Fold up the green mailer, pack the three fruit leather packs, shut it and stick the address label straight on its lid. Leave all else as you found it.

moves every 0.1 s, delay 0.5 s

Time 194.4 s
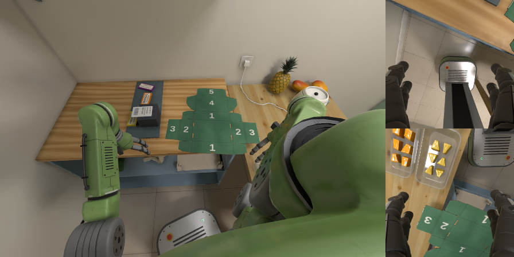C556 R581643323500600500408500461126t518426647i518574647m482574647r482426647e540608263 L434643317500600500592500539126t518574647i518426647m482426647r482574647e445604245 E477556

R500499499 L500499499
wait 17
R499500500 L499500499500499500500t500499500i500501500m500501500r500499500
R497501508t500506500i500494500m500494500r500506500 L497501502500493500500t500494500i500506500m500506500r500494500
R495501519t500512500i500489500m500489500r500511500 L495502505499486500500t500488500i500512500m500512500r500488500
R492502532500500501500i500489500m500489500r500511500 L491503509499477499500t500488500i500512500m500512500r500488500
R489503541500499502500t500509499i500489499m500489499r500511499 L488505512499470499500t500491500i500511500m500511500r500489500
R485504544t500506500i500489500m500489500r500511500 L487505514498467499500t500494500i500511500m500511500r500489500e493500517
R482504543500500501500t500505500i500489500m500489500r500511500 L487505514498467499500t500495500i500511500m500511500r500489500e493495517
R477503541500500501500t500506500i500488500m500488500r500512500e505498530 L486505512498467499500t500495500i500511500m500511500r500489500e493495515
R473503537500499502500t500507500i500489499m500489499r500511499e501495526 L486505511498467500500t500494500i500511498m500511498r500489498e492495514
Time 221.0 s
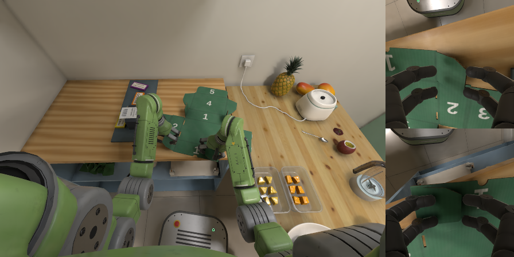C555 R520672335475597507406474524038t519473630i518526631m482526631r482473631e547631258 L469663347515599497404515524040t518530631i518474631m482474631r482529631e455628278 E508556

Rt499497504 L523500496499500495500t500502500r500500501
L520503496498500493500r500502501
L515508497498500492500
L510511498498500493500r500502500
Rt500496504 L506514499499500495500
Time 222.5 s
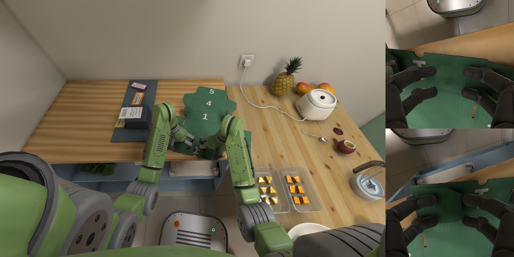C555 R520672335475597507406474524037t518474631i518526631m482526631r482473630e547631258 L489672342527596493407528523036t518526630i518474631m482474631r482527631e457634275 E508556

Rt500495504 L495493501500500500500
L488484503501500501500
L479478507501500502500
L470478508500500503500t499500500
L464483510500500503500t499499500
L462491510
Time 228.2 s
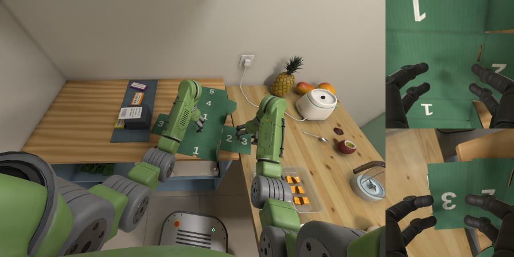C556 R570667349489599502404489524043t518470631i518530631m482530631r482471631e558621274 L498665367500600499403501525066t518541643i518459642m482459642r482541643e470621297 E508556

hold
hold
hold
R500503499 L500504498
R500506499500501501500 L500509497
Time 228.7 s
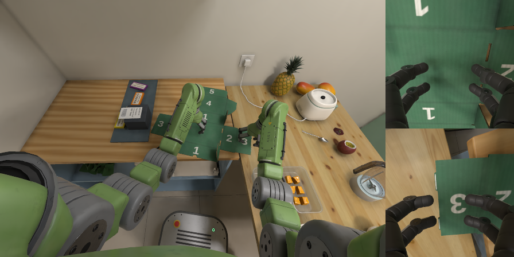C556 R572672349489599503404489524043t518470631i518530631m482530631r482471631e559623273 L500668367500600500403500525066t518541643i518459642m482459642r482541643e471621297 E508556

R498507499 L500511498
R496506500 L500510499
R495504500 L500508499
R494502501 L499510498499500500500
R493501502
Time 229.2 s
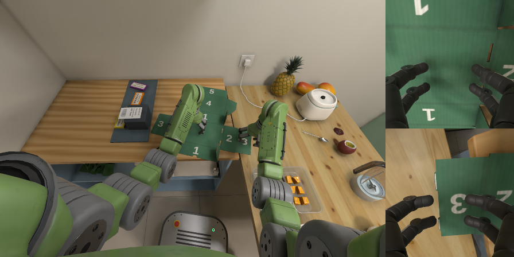C556 R572673349489599503404489524043t518470631i518530631m482530631r482471631e559623273 L500669367500600500403500525066t518541643i518459642m482459642r482541643e471622297 E508556

R493500502500500501500
R494497502 Li500499501m500499501
R496494501500499502500t500503499 Lt501499500r500498501
R496491501r500503499 Lt501498500i500499502
R495489502t500505499r500504499 Lr500497501
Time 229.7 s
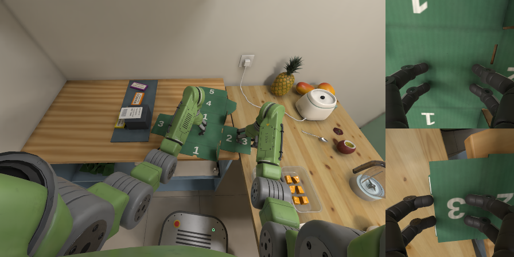C555 R570675350488599503404488525044t518470631i518530631m482530631r482470631e559624275 L500672368500600501403500524066t518542643i518459642m482459642r482542642e471622298 E508556

R493487502500500500500t500506499 L498510498i500498502
R490485502t500507498r500505498 Lm500498502
R486484503t500508498r500506498 Lt500498500r500496501
R481483504t500509497r500507498 Lt499497500i500497502m500497501
R477484505t500509497r500507498
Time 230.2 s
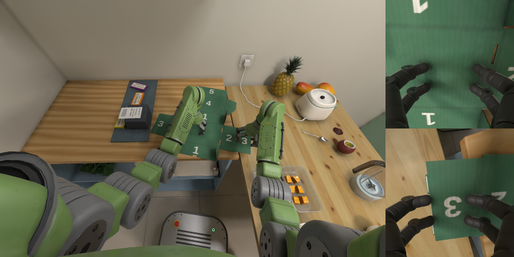C555 R569672351487599503404486524047t518467632i518530631m482530631r482467631e559623275 L500671368500600501403500524066t519542643i518460642m482460642r482542642e471622298 E508556

R472486506t500510497r500508498 Li500494502m500494501r500494501
R468492507500500503500t500510498
R467498507500500504500t500509499 Lt500501500i500493502m500494501r500493500
R470505506500500506500r500503503 Li500492502
R475509505501500507500t500501503r500498504 Li500492501r500494500
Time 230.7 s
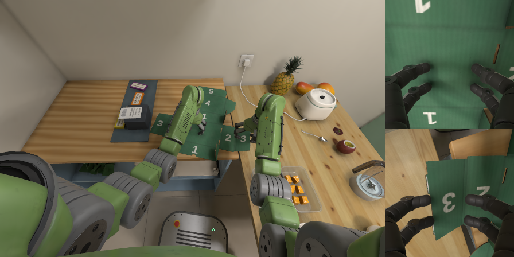C555 R565664352488599504404487524047t518467631i518530631m482530631r482468631e557620277 L500671369500600501403500524061t519540643i518462642m482462643r482543643e471622298 E508556

R483513503501500508500t500498504r500494506 Lt500502500
R490515501501500508500t500495505r500491506 Lt500503500i500493501
R494514501502500506500t500494503r500493503
R497515501502500504500t500494502r500496500 Lt500503500
R499517500t500495502 Lm500497500
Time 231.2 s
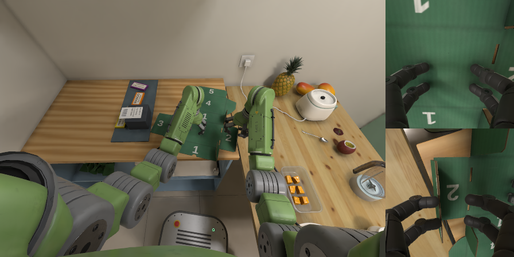C555 R551658356483598505405483524034t518479626i518530631m482530631r482480626e555618279 L501671369501600501403501525063t518539642i518460643m482458643r482541642e472622298 E508556

R500518500t500496501 Lt500501501
R500518500 Li500492502
R500516500 Lt501500501m500498501
R500510500r500499500
Lm500499501
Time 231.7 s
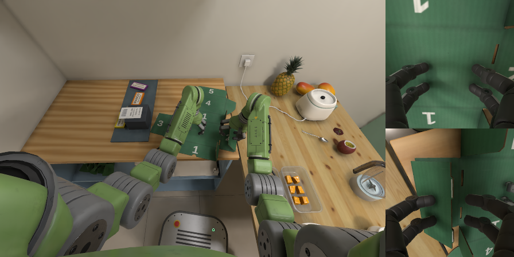C555 R546666356474596507407473524042t518472631i518530631m482530631r482471631e554622278 L500671369501600501403501524065t518542642i518460642m482458643r482541642e471622298 E508556

Rt500497502r500497501 Li500491501m500499500
Lt500499500
R499504500t500496503 Li500490501m500500501
R495501502500500500500r500496502 L499510496m500501500r500498501
R488498504499499499500 L498510496t500499500
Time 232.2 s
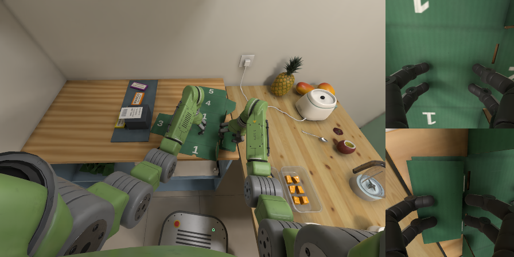C555 R546672357474596507407473524042t518472629i518530631m482530631r482472630e554625277 L500671369501600501403500525066t519542643i518460643m482458643r482539643e472622299 E508556

R479499506499499499500 Lt500498500i500491501r500499501
R475501506500500499500
R484503504500499499500t500501501 L502510494499498501500m500502500r500500501
R497504501500497500500r500501500 L506510492499497501500m500503500r500501501
R510503499500495500500t500502501r500502500 L513510488499495500500
R519502498501493500500r500502499 L519510484499493500500t499499500i500491502m500501501r500500501
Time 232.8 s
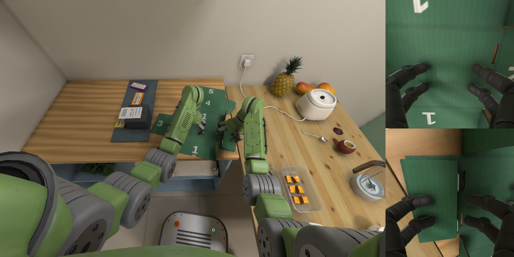C555 R543671358475597506406475524046t519468631i518530631m482530631r482469631e553624278 L500671369500600501403500525067t519542643i518459642m482457643r482539643e471622298 E508556

R523502498501492501500t499501500 L521510482499492500500
R522502498500493501500 L521510483498492500500
R518501498500494500500t500498501 L517510485498493500500m500498500r500495500
R513502499500496500500t500497501r500499501 L511510489r500493500
R507502499500498500500t500496501 L506510492499498500500t501500500m500496500
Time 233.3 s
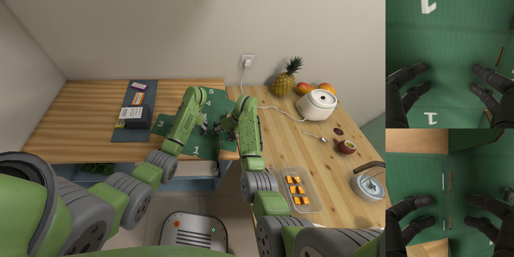C556 R540672358477597504405476519043t519471632i518530631m482530631r482470631e552623280 L504671366500600501402500520066t519541643i518459642m482460642r482543643e473622297 E508556

Rt500496501 Lr500493500
Rr500497502 Lr500493500
hold
R500501499t501496501i500501500m500501500r500495502 L501509495t500497497i500497498m500502497r500494497
R497497497500504500500 L500504495t500493492i500506489m500508489r500491489
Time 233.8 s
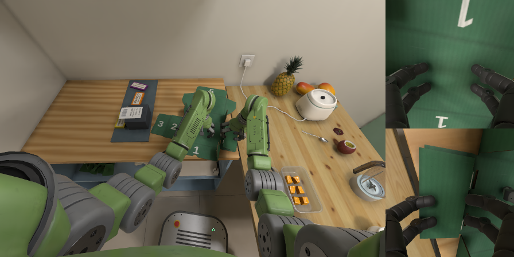C556 R549672358476597502403476509041t518472631i518530631m482530631r482472630e555622281 L511671362500600501400500509065t518541643i518460642m482461643r482544643e475623295 E508556

R493491495500508500500r500494502 L498498495499500500500t500488490i500508493m500509493r500493493
R496483494499510498500t500499500i500501500m500501500 L491490497500502499500t500487496i500514498m500512498r500490498
R504476494499510496500t500502499r500497501 L483486497500504498500t500486497i500521496m500520496r500482496
R513475494499506494500 L477492497500505498500t500508505i500499497m500499497r500501497
R520480494498502492500r500501500 L474498498499505497500t500508499i500495495m500496495r500505495
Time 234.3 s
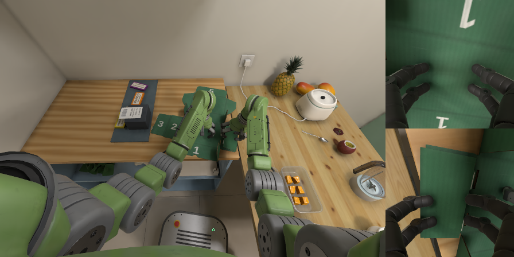C556 R549672358476597503403476509045t518469631i518530631m482530631r482471630e555622280 L512672361500600501400500508064t519540641i518460641m482460641r482538641e476623294 E508556

R523494494497500491500r500503499 L474502498499505497500t500506495i500492497m500492497r500508497
R522508495497500491500 L475502498499505497500t500497495i500500498m500500498r500501498
R518521495498500493500 L476504497500505498500t500496496i500500499m500500499r500500499
R514528496 L478506497500504498500t500498499
R510526497 L483510495m500499500r500501500
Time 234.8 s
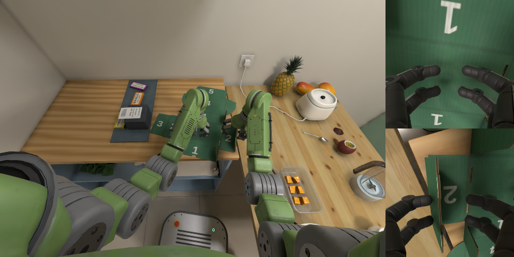C556 R551662355483598505404483523046t519468631i518531631m482531631r482466632e554621278 L504668359503600500401503514037t519529637i518476633m482476633r482524633e472624292 E508556

R507520498500500499500 L489510495500501499500
R507511498500499499500 L497507492500500500500
R509504499501498500500 L502502490500499500500
R512500501501497500500 L508500488500497500500
R515499502500496500500 L513500489500495500500
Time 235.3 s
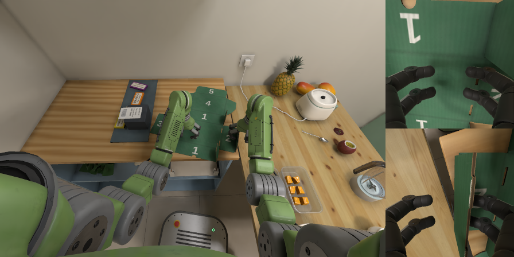C556 R561670352494600501403494524046t519469630i518531631m482531631r482469631e555622277 L491671358508600498403508522043t519529631i518471630m482471630r482529630e464627288 E508556

R517499503500495500500 L516500488500494500500
R517500503500494500500 L518500488500494500500
R516500503500494499500 L517500488500494500500
R513499503500495499500 L515499490500495500500
R510499502500496500500 L510499492500497500500
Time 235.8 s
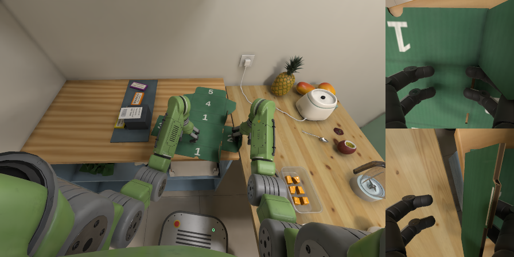C556 R567674353495600501402495520046t519469630i518531631m482531631r482469631e556623276 L492673354509600498402509520043t519529631i518470630m482471630r482530630e463630284 E508556

R505497501 L506499496500498500500
R496485500501499501500 L499495504
R488470500501499502500 L492489513
R484458501500500503500 L483485518
R481453501500500504500 L475484520
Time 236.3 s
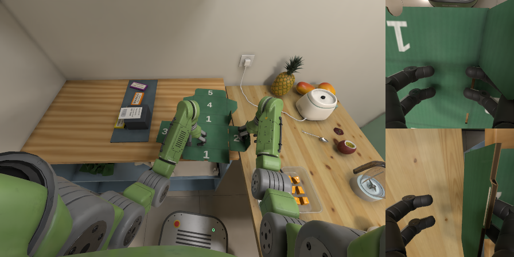C556 R575674355495600500401495510046t519469630i518531631m482531631r482469631e560621280 L501673348508600499401508510043t519529631i518470630m482471630r482530630e465631281 E508556

R469465501500500504500 L469485518
R455482502500500503500 L466485516
R448499503500500503500 L465488513
R448511503500500503500 L465489512
R452524503500500504500 L463490509
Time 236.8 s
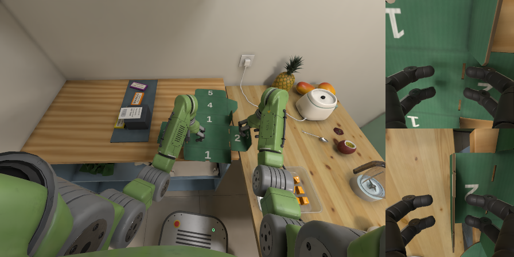C556 R571661356491600501401491509046t519469630i518531631m482531631r482469631e560617281 L497669354508600499401508509043t519529631i518470630m482471630r482530630e465629284 E508556

R458531503 L462491506
R470535501500500502500 L462493503
R482532500501500502500 L464493502
R492520499 L472495501
L482496500
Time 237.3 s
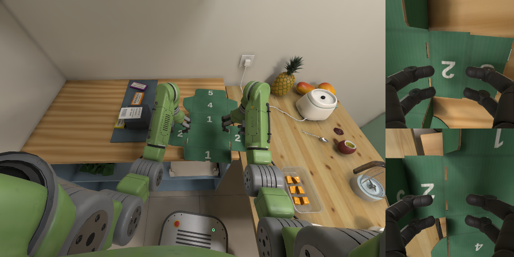C556 R547658357486599501401486508046t519469630i518531631m482531631r482469631e553616282 L479662362509600499401509509043t519529631i518470630m482471630r482530630e460625290 E508556

R501500499 L492498500
L498499499
L500499499
hold
Le499487499
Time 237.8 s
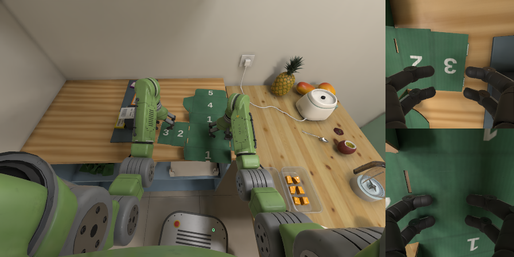C556 R535672358483599501402483508046t519469630i518531631m482531631r482469631e548623281 L461659364509600499401509509043t519529631i518470630m482471630r482530630e454622292 E508556

hold
L501499499
hold
Le499487499
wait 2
R498501498 L499511500
R496503496500501500500 L497523501500500501500
R497506497 L497527500e500509497
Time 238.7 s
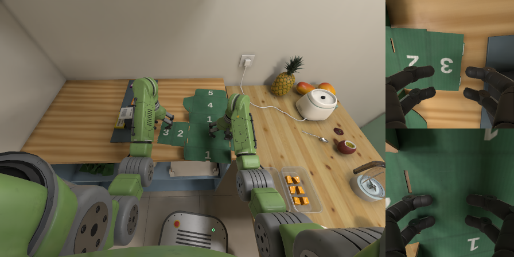C556 R535672358483598502402483508046t519469630i518531631m482531631r482469631e548623281 L460659364508600499401508509043t519529631i518470630m482471630r482530630e453622292 E508556

R498507498 L499525500500500500500e499505496
R499509498 L500522499500500498500
R499511498 L501516499
Rt499499502 L501510500501500498500
Rt499499503 L503507500500501498500
Rt499498504r500498503 L504504500500500498500
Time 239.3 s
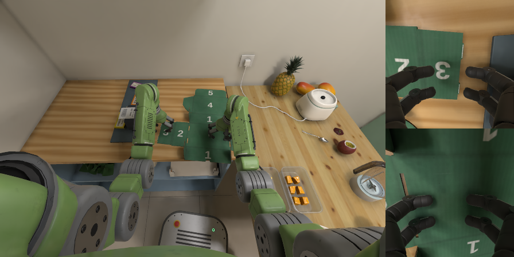C556 R534674358483599502402483509046t519469630i518531631m482531631r482469630e548623280 L459668365508600499401508509043t519529631i518470630m482471630r482530630e453625291 E508556

L505501500500500498500
Rt500498505r500498504 L506501499
Rt500497505r500497504 L506500499
R499510498 L505498499500500498500r500500501
L504495499r500499501
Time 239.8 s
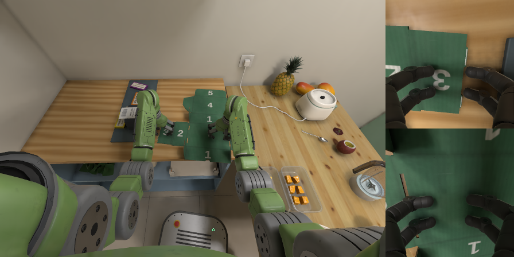C555 R535674359485599503402484510045t518470628i518531631m482531631r482470629e548624281 L460675366511599499401511509043t519529630i518470630m482471630r482530630e452627291 E508556

L504492499
Rt500497505 L505489500t500496499r500497500
L507487499
L509486499t500494498r500496499
L513485499499500499500t500493498r500495499
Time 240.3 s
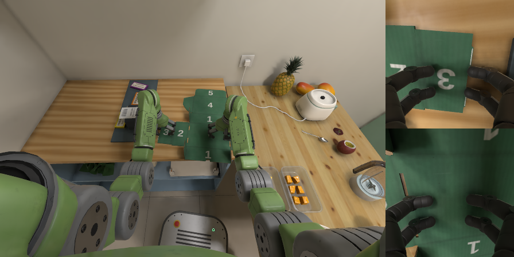C555 R535674359485599502402485510046t518470630i518531631m482531631r482469630e548623282 L462674366513599499401513509046t519532631i518470630m482471630r482531631e453627291 E508556

Rr500498503 L518483498t500492497
Rr500498503 L524484497t500491497r500493498
L530487497t500490497
L533492496498500498500t500489497r500492498
L534499496498500496500t500490499
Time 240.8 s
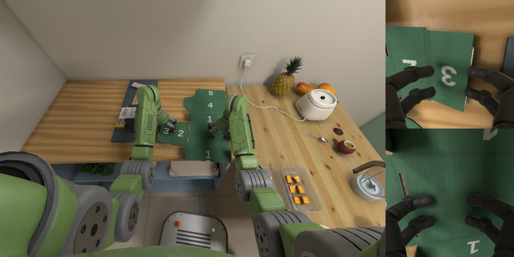C555 R535674359485599502402485510046t518469630i518531631m482531631r482469631e548623282 L463668366513599500401513509047t519534632i518470630m482471630r482532632e454626292 E508556

Rr500499502 L531505496498500494500r500498502
Rt500498503 L525509497498500493500t499499503r500503504
L518512498498500492500t499502504r500506505
Rt500496504 L510514499499500492500t499505504r500508505
Rr500496502 L506513500500500494500t500505503
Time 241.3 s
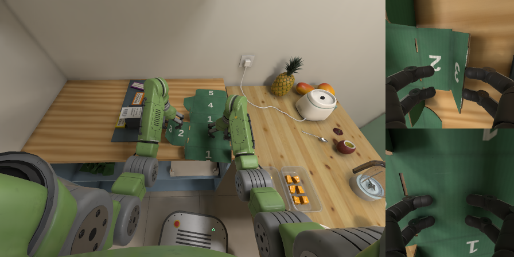C555 R535673360485599503402485509046t518469631i518531631m482531631r482469631e548623283 L475658365514599500401514509040t519526627i518470630m482471630r482525627e457622294 E508556

L504515500500500496500t500505502r500503500
Rt500496504 L502517500t500504502
L501519500t500503501
L500518500t500503501
L500515500
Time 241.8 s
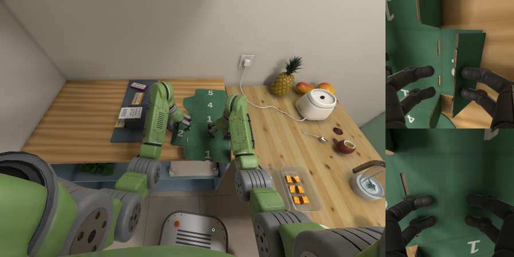C555 R535673359485599502402485510045t518470631i518531631m482531631r482470631e548623282 L485662363525597497404525509038t518525630i518470630m482471630r482527631e458625293 E508556

L500509500t501503501
Rt500496503 Lr500502501
Rr500496502 Lt501504502
L500505499
Rt500501502i500497500m500497500r500501501 L500504499t500508503i500498500m500497500r500506502
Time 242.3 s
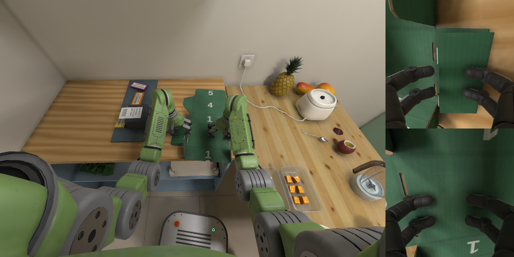C555 R534673359485599502402485510046t518469631i518531631m482531631r482469631e548623282 L485671363528596497404528509042t518528630i518470630m482471630r482528630e458628291 E508556

Rt500505501i500495500m500495500r500504501 L500499499t500513509i500492508m500492508r500513510
R499510498i500495500m500495500r500505501 L499493500t500521515i500492511m500492511r500518515
R498500498t500504501i500495500m500495500r500504501 L495486500500500502500i500493510m500493510r500518515
R498487499t500503501i500495500m500495500r500504501 L490481500500500505500t500515507i500495506m500495506r500516510
R503469505501500499500t500503500i500495500m500495500r500505500 L484478500500500506500t500504501r500511505
R509455510503500496500i500495500m500495500r500505500 L480471501501500507500t500494499r500499500
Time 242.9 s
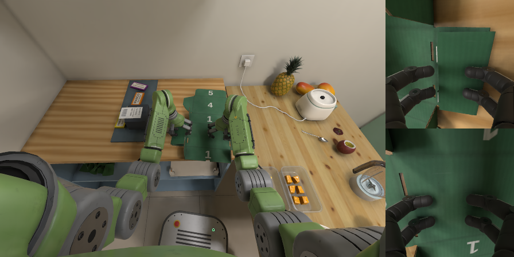C555 R534674359485599502402485509046t518469630i518531631m482531631r482469630e548623282 L485672364527596498404527509042t519528630i518470630m482470630r482528630e458628291 E508556

R515456516505500493500t500503500i500495500m500495500r500505500 L486462499501500508500r500492497
R520462524505500492500t500503500i500495500m500495500r500505500 L499457498502500509500t500494499r500491496
R522474533506501493500t500503500i500495500m500495500r500505500e501487516 L522470497504500509500e515473497
R523483541507501494500t500504500i500495500m500495500r500505500e504481527 L540489496506500508500e520484491
R523492544507501494500t500504500i500495500m500495500r500505500e502486516 L546508495508500506500e521504489
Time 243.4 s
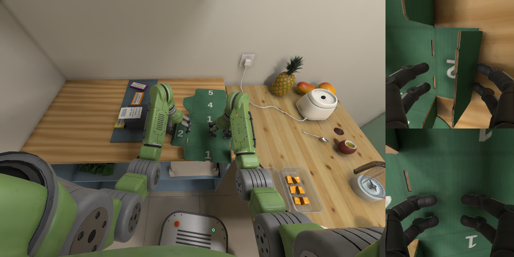C556 R535668359485599502402485509032t518475630i518523631m482523631r482475631e548621281 L481663363521598498403521509074t519550644i518459642m482459642r482550647e458625291 E508556

R521498545508500495500t500504500i500495500m500495500r500505500e505482525 L540521496509500505500e511508494
R516506545510500497500t500504500i500495500m500495500r500505500 L524535496509500502500
R512512545512501498500t500504500i500495500m500495500r500505500 L509542497509500500500
R507528535511501499500t500504500i500495500m500495500r500505500 L500538497507500499500
R504537525509500499500t500504500i500495500m500495500r500505500 L499525499504500499500
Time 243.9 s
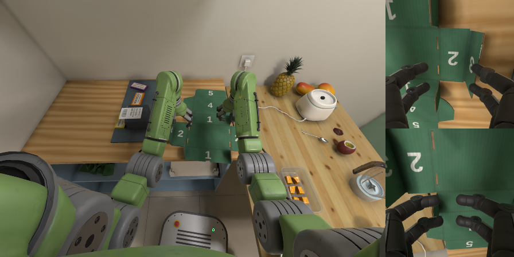C556 R545652375497599512401496509021t518480630i518516631m482516631r482482631e549612293 L486649363506600504401506509066t519541643i518459643m482459643r482541643e463615291 E508556

R502535512507500500500t500505500i500495500m500495500r500505500e501502501 L499513499502500499500e498515498
R500525504505500500500t500505500r500505500e500506498 Le500510501
R500514500t500505500e500507498 Le500502501
Rt500505500
Rt500505500
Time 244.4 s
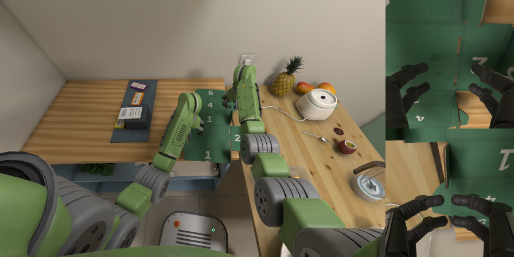C556 R554656398503596528400500510007t518486631i518509631m482509631r482489631e551604304 L497665362501598519400500509066t519541643i518459643m482459643r482541643e466624281 E508556

Rt500502498i500495497m500494497r500505497
Rr500506497
Rt500501498
hold
R499499498i500496498 L499500499
